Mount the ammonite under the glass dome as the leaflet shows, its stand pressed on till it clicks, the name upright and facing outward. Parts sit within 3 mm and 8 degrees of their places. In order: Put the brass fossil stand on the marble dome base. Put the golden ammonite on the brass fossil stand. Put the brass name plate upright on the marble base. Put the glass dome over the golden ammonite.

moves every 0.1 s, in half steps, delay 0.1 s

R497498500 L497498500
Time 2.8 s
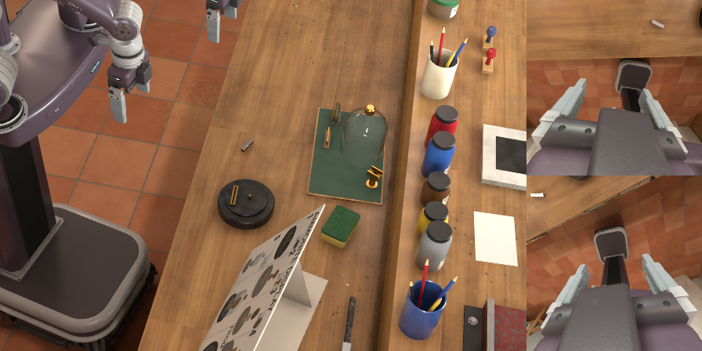C550 R451829562500600500461500408094e391738564 L498842648500600501461501408094e443743650

B502498497
B509493488
B517486477
B526479465
B533472454
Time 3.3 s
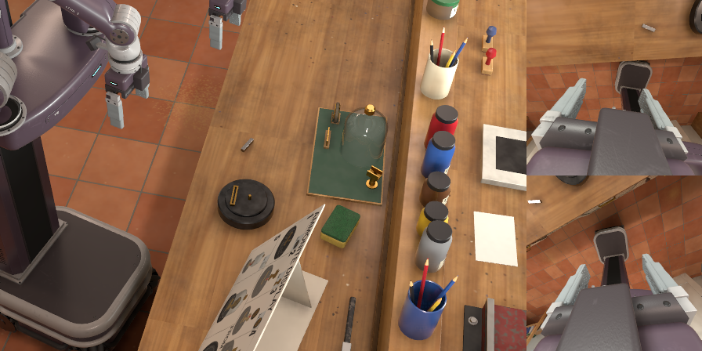C550 R451828552500600499456499410094e392737556 L503842635500600500456500410094e448743639

B540465445
B545460438
B549456431
B550455428
B551454427
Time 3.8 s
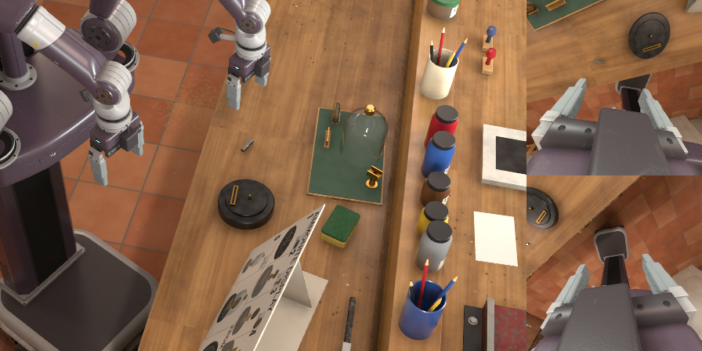C550 R448829507500600500437500423094e390737527 L517842576500600501437501423094e464743594

B551454427
B549455430
B546458434
B541464442
B536469450
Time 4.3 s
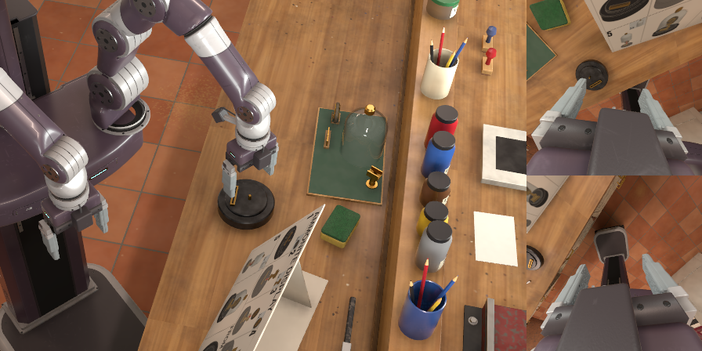C550 R432829463500600500420500440094e381737496 L516842513500600501420501440094e469743544

B529476460
B521483472
B512491484
hold
hold
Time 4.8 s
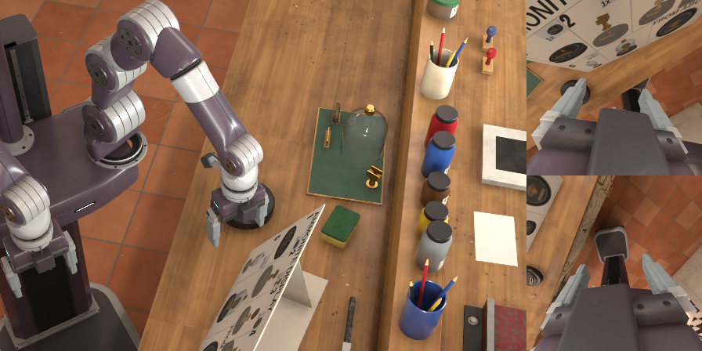C550 R423829448500600500415500448094e376737486 L512842490501600501415501448094e468743525

hold
hold
hold
hold
hold
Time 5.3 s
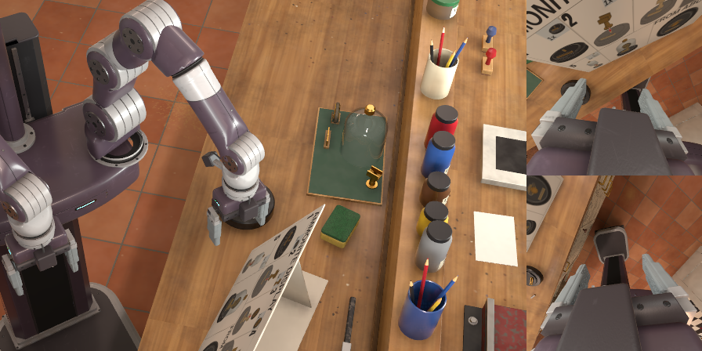C550 R424829449500600500415500448094e376738486 L512842491500600501415501448094e468743525

hold
hold
hold
R511506512500492497500 L507504516499492499500
R526512525499482493500 L518512530497482497494
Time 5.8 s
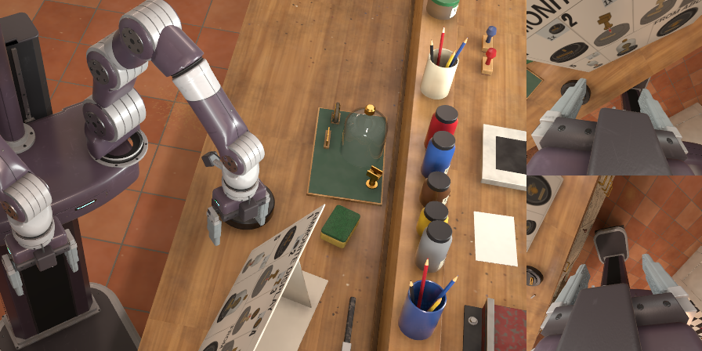C550 R425829450500600500416500446094e377738486 L513843492501600500416501446094e469743526

R539518538499472490500 L528518547496472493500
R545522545499468487500 L534522559495466491492
R548524548500464486500 L536524565495464491500
R547524547502464484500 L536526565495464491496
R547522544502464484500 L538524563495462491500
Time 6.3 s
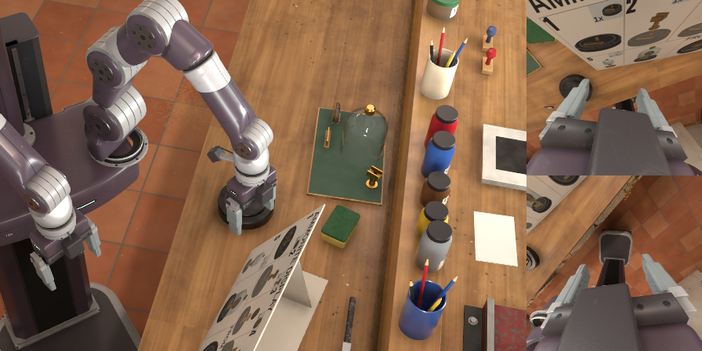C550 R437835460510599501435508425094e381739486 L522849506507600496435502424080e472744531

R547522544500464486500 L539524565496462490496
R546522542500464486500 L542522562496462490500
R546522542500462483500 L545522562496462490497
R543520542500462483500 L548522562499462490500
R541520541500464486500 L551522562499462490497
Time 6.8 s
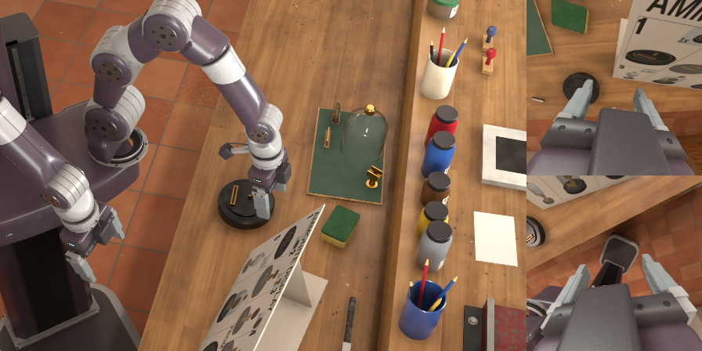C550 R449841471521597506464514408094e387741486 L533856523516599496464502407073e479747536

R541520541500464486500 L552520561499464490500
R541520541502462484500 L556518562500462489497
R541518541500462483500 L559516560502462487500
R541518541500464483500 L561516558502462487500
R539520541500464486500 L564514555502462487500
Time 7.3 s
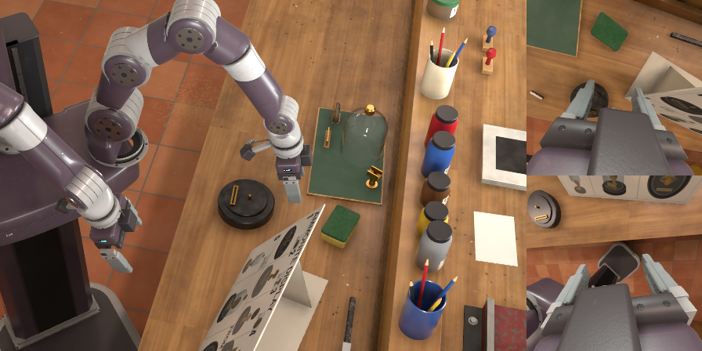C550 R461847482530594515498516401094e395745487 L548861538525597502497503400067e488752540

R539518541500464486500 L566512556503462489496
R539520541500464486500 L569510553503464489500
R541520541502462484500 L569510553505464487500
R541518541502462484500 L569510553506462489500
R540518542500464483500 L571508551506462489496
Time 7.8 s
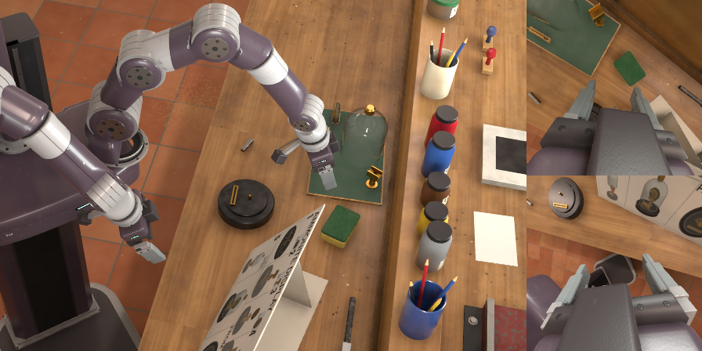C550 R472852493534590526532515407094e404751487 L566865553530594514531504405063e499761544

R541520544499464484500 L571508551505462487500
R541520544500464486500 L569508550505462487500
R543520545502464484500 L571510551506464489500
R543520545502464484500 L571510551506464489495
R541522546500464486500 L571510551506464486500
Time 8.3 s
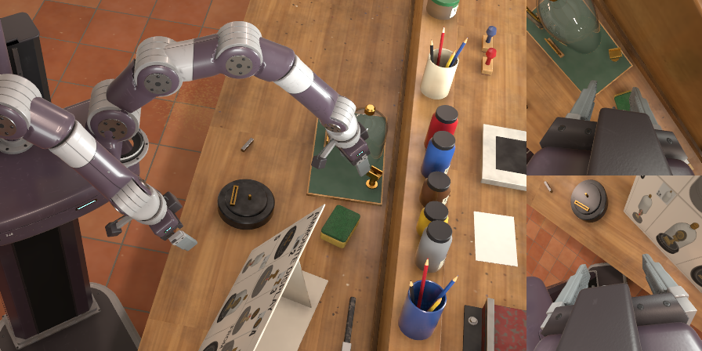C550 R483858504534586537562509422094e414760489 L584868566531591528560504420054e510774547

R544522546500464486500 L571512551506464486500
R541522546502466484500 L564526547506466489500
R540520542500470486500 L555544541505470490500
R527514532500476489500 L537554528503480492500
R518508522500484492500 L519554515
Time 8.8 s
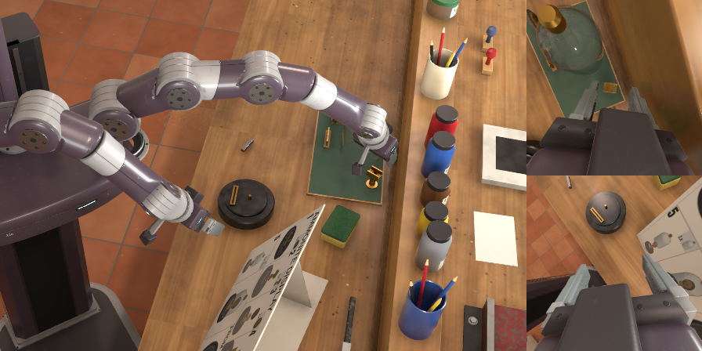C550 R494864515531583547582501442094e423771491 L599878578529587539580501440054e520795549

R507502510 L504540504502498496500
L497526500
L496512498
hold
hold
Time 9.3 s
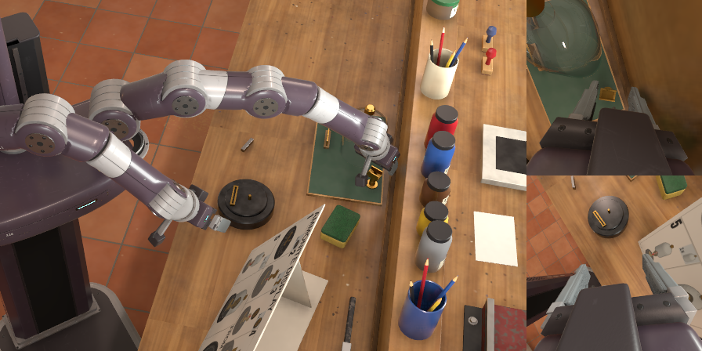C550 R495864516532582548583500445094e424772492 L600885578530587540581500441054e522801549

L499496501500500500500
hold
L497496500
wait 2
R496498501 L494496500
R493496501
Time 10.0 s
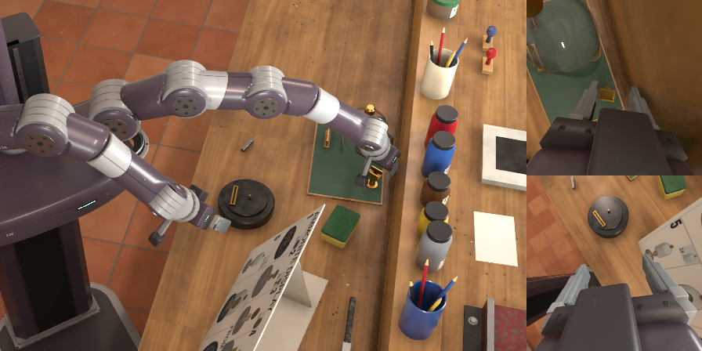C550 R495864516532582548583500445094e424772492 L600884578529587540581500441054e522801549

L494494500
hold
hold
hold
L489510503
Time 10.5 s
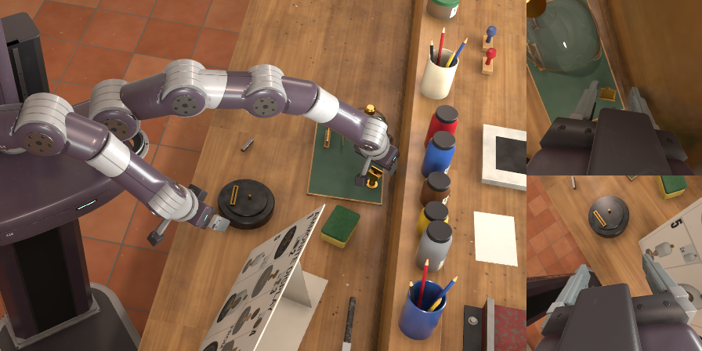C550 R495864516532582548583500445094e424772492 L600884578529587540581500441054e521801549

L480524505500498500500
L482536504
L491540503
L496536501
L496524501
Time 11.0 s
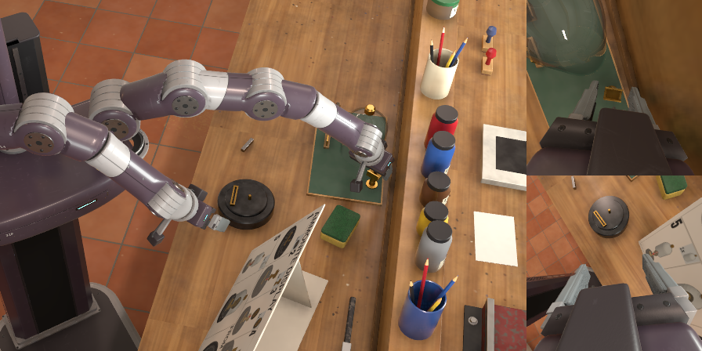C550 R495864516532582548583500445094e424772492 L597892578529587540581500442054e522806550

L496510501
hold
hold
L497498500501500499460
L497498500500500500460
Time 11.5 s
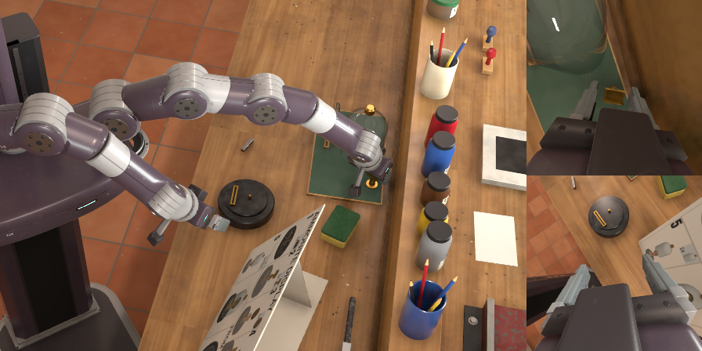C550 R495864516532582548583500445094e424772492 L597895579529587540581500442054e522807549

L497498500500500500460
L496496501500500500490
L496496501500500500490
L497496500500500500490
hold
hold
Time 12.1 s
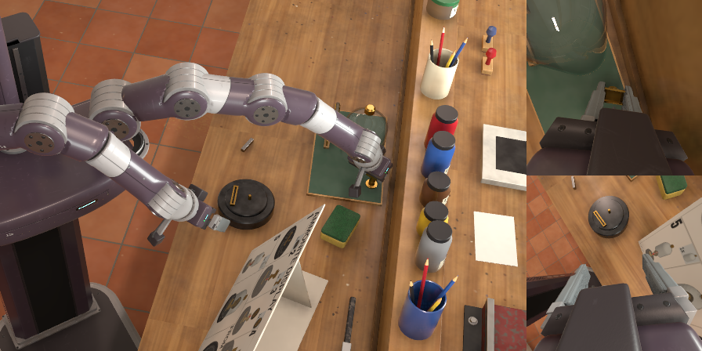C550 R495864516532582548583500445094e424772492 L598895578529587541581500442032e522807549

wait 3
Re501500501 Le496512501
Re503500500 Le492520500
Re503500500 Le489524500
L497490500
L494472500
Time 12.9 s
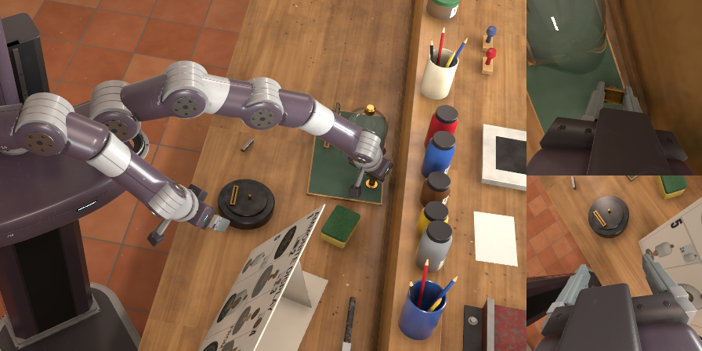C550 R495864516532582548583500445094e424771492 L597894578529587541581500442032e520810549

L483456497500506500500
L461446490500516500500e469426502
L435450484500524500500e449416499
Re506500500 L417462477500532500500e439416500
L409478473499536501500
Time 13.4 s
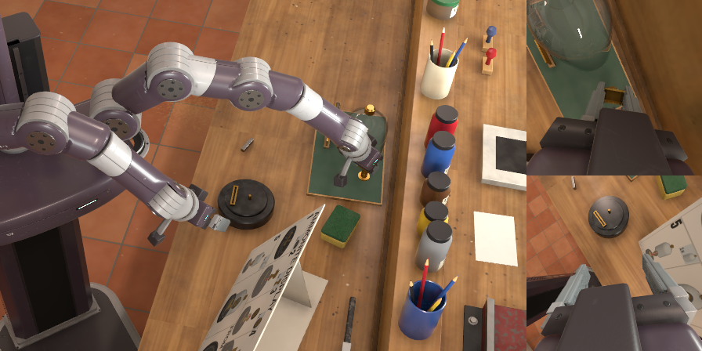C550 R495864516532582548583500445094e424771491 L587883575536586536570500429032e510791549

L406484473500536503500
L407484475500536503500
L409484473500538503500
L410484472499538501500
R497498500 L409484471500538500500
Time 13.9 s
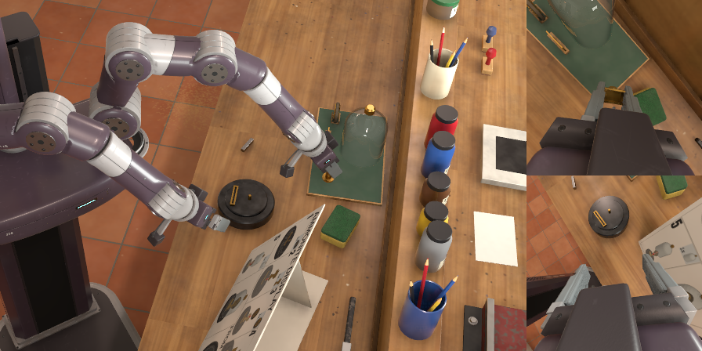C550 R495864516532582548583500445094e425771492 L564879567545586522543500410032e491778549

L407484472500538500500
L407484472500538503500
L414486474500534503500
L427488478500528503500
L437490480499526501500
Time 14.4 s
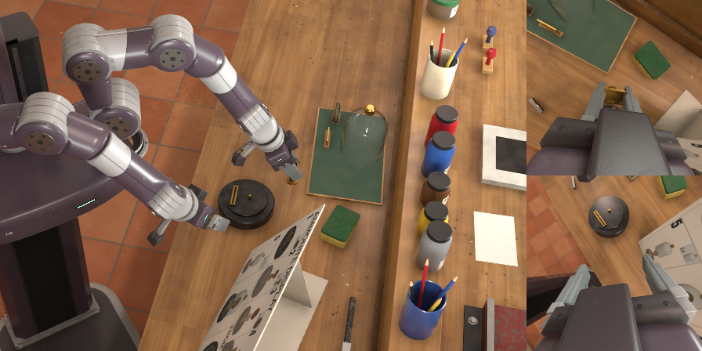C550 R495864516532582548583500445094e425771492 L542875560550586507513501401032e472770549

L441490481499526501500
L431490480500528500500
L424494478501530499500
L435514481501524499500
L459532486500516500500e515512510
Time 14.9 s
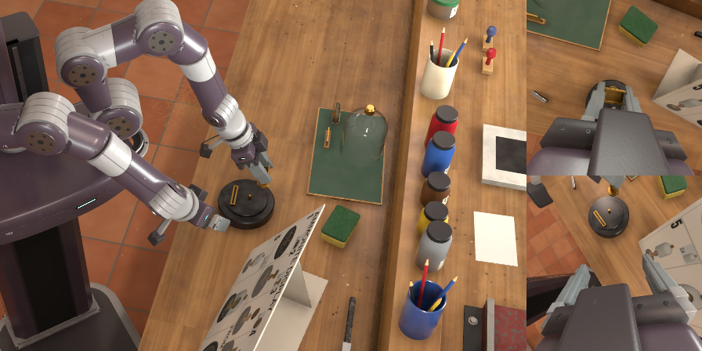C550 R495864516532582548583500445094e425771492 L526875555550587495489501401032e468762550

L479536492e522520509
L493524498e518516508
L497510500e510508505
L497500500501500499500e504502502
hold
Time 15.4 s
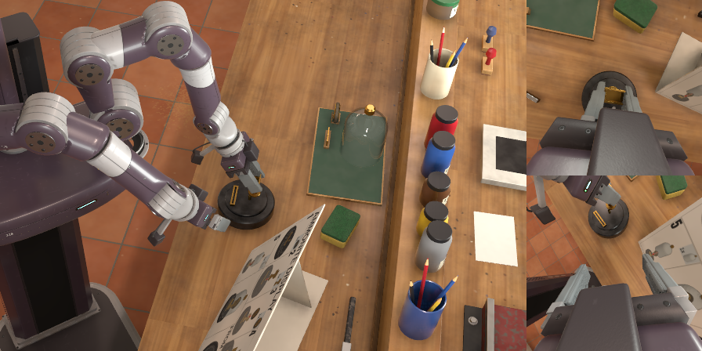C550 R495864516532582548583500445094e424771492 L524881554549587494486501401032e472765551

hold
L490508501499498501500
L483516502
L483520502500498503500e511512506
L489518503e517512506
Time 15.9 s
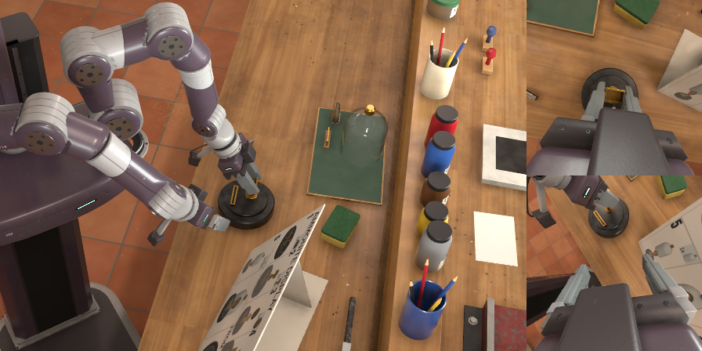C550 R495864516532582548583500445094e424771492 L521884554549587494487500401032e473767552

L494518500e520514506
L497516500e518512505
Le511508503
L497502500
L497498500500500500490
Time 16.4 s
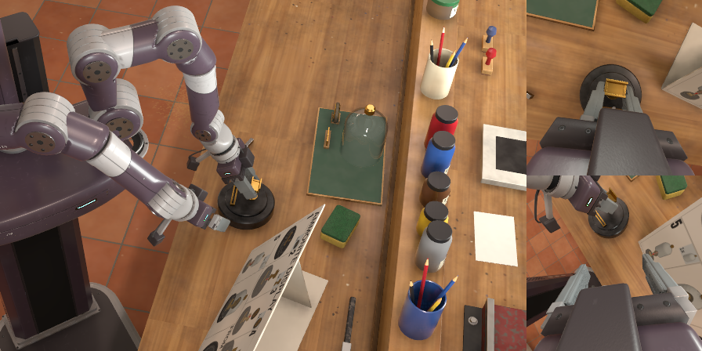C550 R495864516532582548583500445094e424771492 L521887554548588494487500401032e477769553

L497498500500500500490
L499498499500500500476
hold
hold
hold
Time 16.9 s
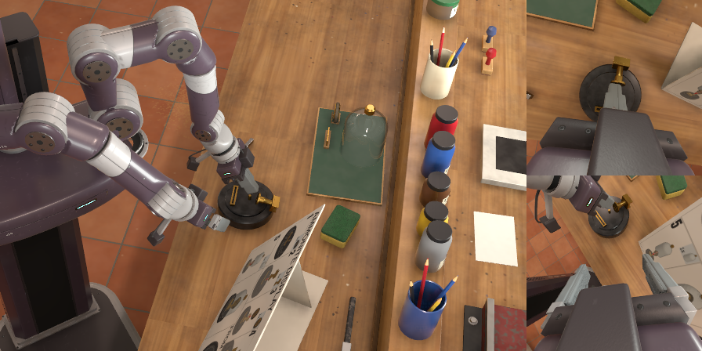C550 R495864516532582548583500445094e424771492 L521887554548588494487500401000e477769553

L500484500505498509527
Re500502500 L504472499511496517540e502468479
Re500504500 L511468495513498526540e513464476
L519472491512498533513
L529482489507500537500
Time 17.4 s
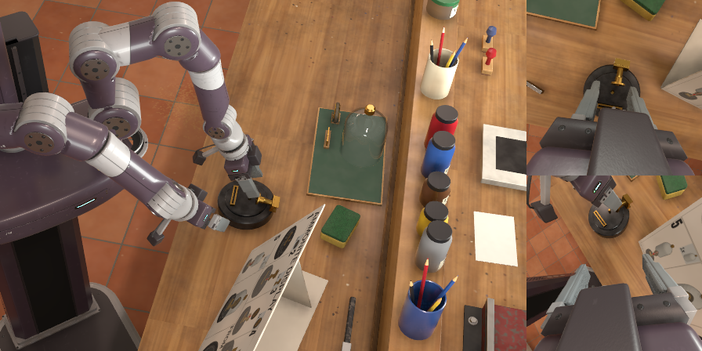C550 R495864516532582548583500445094e424771492 L524882554532595502489506401052e478763549

L536496488503500535500
L536516488499502534500
L534524487495504532500e574528499
L523520489495504524500
L512510492495502515500
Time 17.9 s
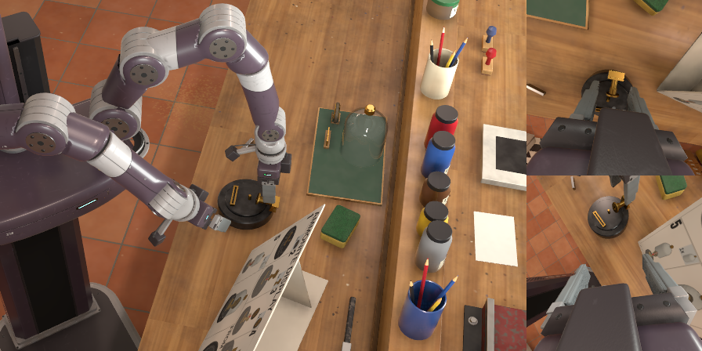C550 R495864516532582548583500445094e424772492 L533885551503600501485502401052e500764548

L504502496
hold
hold
hold
hold
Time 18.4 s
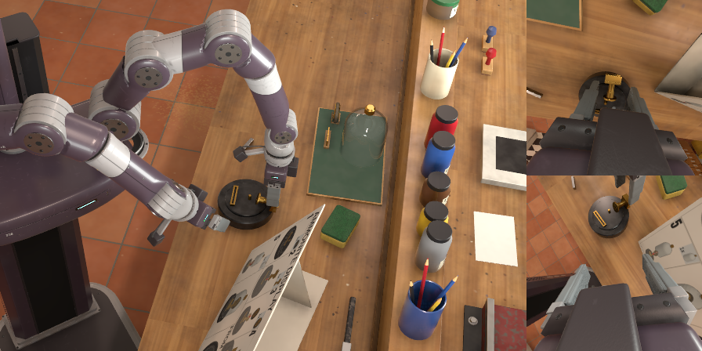C550 R495864516532582548583500445094e424772492 L534886551500600500485500401052e502766548

hold
L497512503
L497528506
L497538506
L497540503
L499532501500500500500
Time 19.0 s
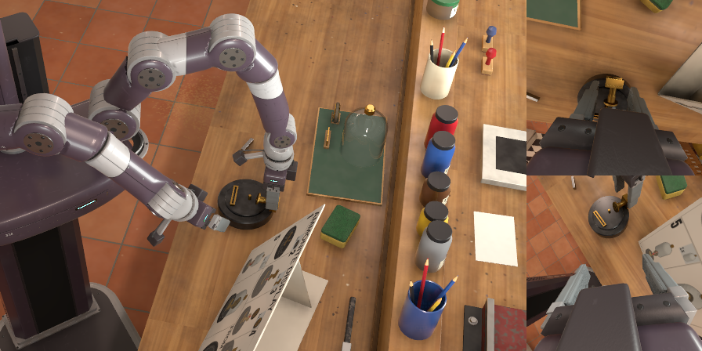C550 R495864516532582548583500445094e424772492 L533892551500600500485500401052e506771549

L497522500
L497510500
hold
hold
L497496500500500500460
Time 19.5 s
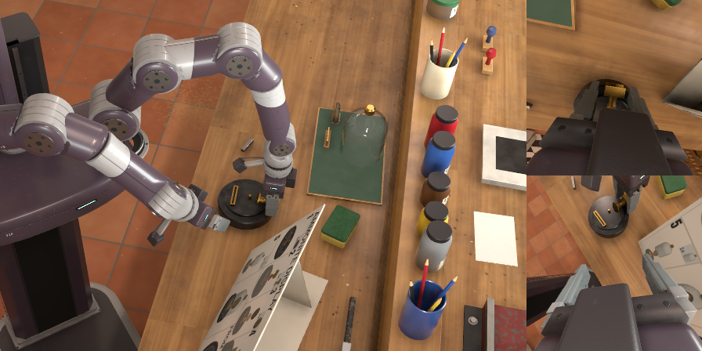C550 R495864516532582548583500445094e424772492 L533896551500600500485500401052e507774549

L499498501500500500460
L499498501500500500466
hold
hold
hold
L497480500
